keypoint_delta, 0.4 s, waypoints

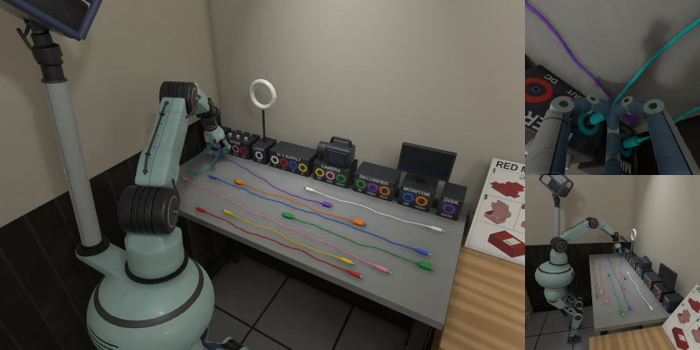R -226 753 1365, 14 97 22, -93 5 35, 0, tips 0 -10 132, 3 1 131, -6 5 131. Base. Camera 786, -2 54 84, 100 4 0

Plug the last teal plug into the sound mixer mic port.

R506502510521497497485499511t500519484i475486472m522486476 B500500500
